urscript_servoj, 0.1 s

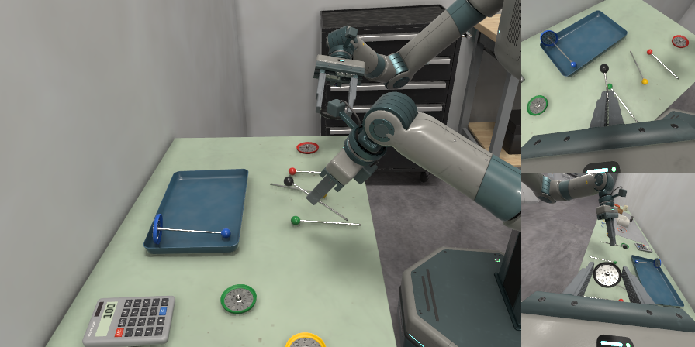R joints 39 14 -43 109 -108 65 -39, 543 147 185, 4 91 -42, 98 4 18, 67. L joints 8 53 4 116 -115 81 -3, 568 423 107, 49 -30 -82, -44 -90 6, 4. Torso joints 776. Camera 508 1147 609, 20 -83 -52, -98 -19 -7
servoj([0.6764, 0.2501, -0.7436, 1.9026, -1.8766, 1.1366, -0.6747]) # right
rq_move(122) # right
servoj([0.1331, 0.9171, 0.0672, 2.0330, -1.9986, 1.4136, -0.0567]) # left
rq_move(248) # left
set_torso([0.776])

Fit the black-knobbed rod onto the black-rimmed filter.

servoj([0.6751, 0.2497, -0.7428, 1.8977, -1.8732, 1.1344, -0.6787]) # right
rq_move(142) # right
servoj([0.0072, 0.8195, 0.2084, 2.1716, -1.9063, 1.2483, -0.1934]) # left
rq_move(254) # left
set_torso([0.777])
